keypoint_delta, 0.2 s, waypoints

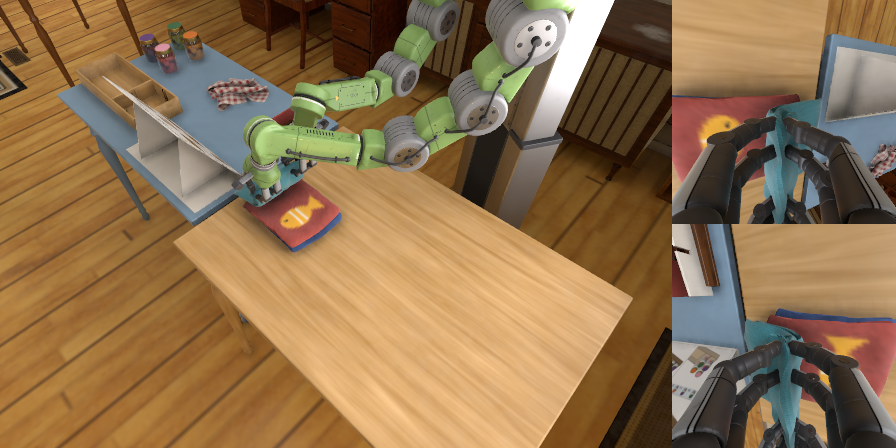R -144 839 895, -25 95 18, 67 30 -68, 3, tips 19 -8 145, 18 11 145, -18 12 144, -18 -8 145. L -233 838 804, -24 93 28, -68 -37 64, 2, tips 18 4 145, 18 -13 145, -18 -14 145, -18 7 146. Base. Camera 972, -3 78 63, 100 4 0

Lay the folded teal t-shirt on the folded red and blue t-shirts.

R509508493503503496497500502t500524485i500466478m500468480r500532478 L507509492505504496499500502t500476484i500535479m500535479r500464475 B500500500
